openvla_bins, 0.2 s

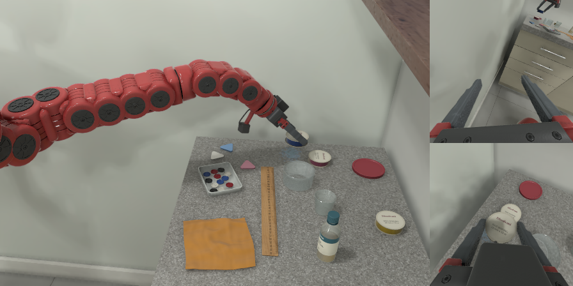R 228 -25 1161, 67 49 56, 30 52 -80, 62. L -622 -54 1364, 90 34 28, 22 21 -95, 80. Camera 696, 0 -84 -54

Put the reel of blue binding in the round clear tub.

126 140 99 128 124 130 186 128 128 128 128 128 128 255
